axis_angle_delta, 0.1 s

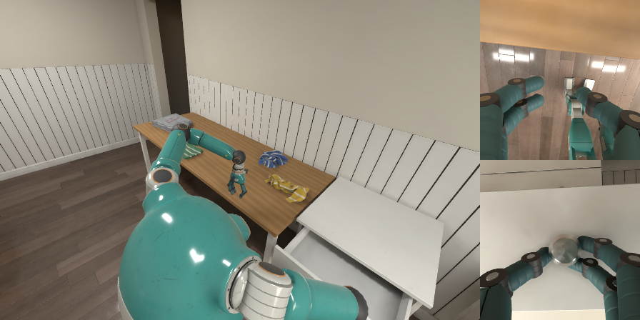R 374 -200 722, 92 -1 -40, 1 100 -1, 19, tips 0 -16 144, 12 26 147, -12 14 145. L 423 244 924, 0 -1 -100, 6 -100 1, 36, tips 0 27 145, 12 -26 146, -12 -26 147. Base. Camera -192 -343 1666, 62 58 -52, 71 -71 5

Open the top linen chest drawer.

right position: -2.7 -0.1 -0.1; rotation: -0.28 0.64 0.72 0.4; gripper: 0.4; thumb: 0.0 2.1 -1.0; index: 0.0 -2.4 -0.7; middle: 0.0 -1.5 -0.7
left position: -0.1 0.0 0.1; rotation: -0.63 -0.44 0.64 0.1; gripper: 3.6; thumb: 0.0 0.0 0.0; index: 0.0 0.0 0.0; middle: 0.0 -0.1 0.0
base: 0.0 0.0 0.0
